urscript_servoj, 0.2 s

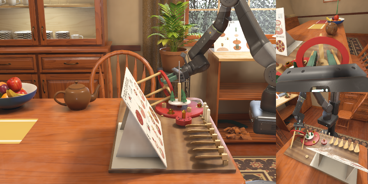R joints 25 43 97 106 52 -140, 617 -52 905, 82 46 -34, 49 -87 0, 32. Torso joints 399. Base. Camera 375 1691 1382, 21 -93 -29, -98 -21 -1
servoj([0.4341, 0.7578, 1.6922, 1.8444, 0.9112, -2.4357])
rq_move(181)
set_torso([0.399])
set_base([0.000, 0.000, 0.0000])

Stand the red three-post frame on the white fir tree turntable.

servoj([0.4330, 0.7570, 1.6909, 1.8426, 0.9096, -2.4316])
rq_move(255)
set_base([0.000, 0.000, -0.0002])
